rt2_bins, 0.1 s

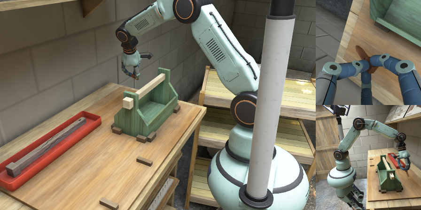R 572 -235 175, 10 -37 -92, 8 93 -36, 8, tips 0 -7 142, 14 3 145, -14 4 145. Base. Camera -56 798 676, 37 -79 -48, -89 -45 4

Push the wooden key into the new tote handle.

0 124 122 137 141 125 129 255 128 128 128 128 128 128 128 128 128 128 128 128
